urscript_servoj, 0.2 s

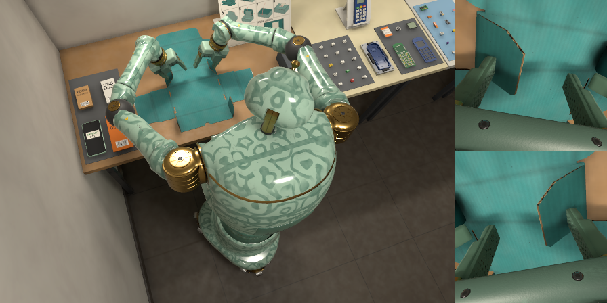R joints 94 8 -100 56 -91 71 -156, 600 23 861, 0 40 -92, -1 -92 -40, 78. L joints 83 32 -78 68 121 -88 58, 602 152 862, -1 -40 -92, 0 -92 40, 78. Torso joints 275. Base. Camera -213 252 2046, 32 -15 -93, -32 -95 4
servoj([1.6412, 0.1319, -1.7540, 0.9849, -1.5897, 1.2356, -2.7244]) # right
rq_move(75) # right
servoj([1.4446, 0.5498, -1.3647, 1.1933, 2.1141, -1.5329, 1.0097]) # left
rq_move(75) # left
set_torso([0.275])
set_base([0.000, 0.000, 0.0000])

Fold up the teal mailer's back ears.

servoj([1.6029, 0.1071, -1.7490, 0.9331, -1.5832, 1.2145, -2.7517]) # right
rq_move(103) # right
servoj([1.4099, 0.5358, -1.3575, 1.1709, 2.0901, -1.4965, 0.9743]) # left
rq_move(103) # left
